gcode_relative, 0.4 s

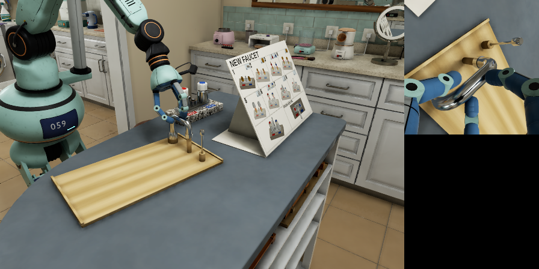R 587 98 949, 55 -13 -83, 23 -93 29, 33, tips 0 -22 147, 23 14 146, -21 12 147. Camera 1140 -494 1292, -55 70 -45, 79 62 0

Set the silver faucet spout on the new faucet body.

G91 G1 X0.0 Y0.0 Z0.0 A0.0 B0.0 C0.0 S11.3
M100 (thumb) 0.0 2.9 0.1
M100 (middle) 6.0 -3.8 -1.4
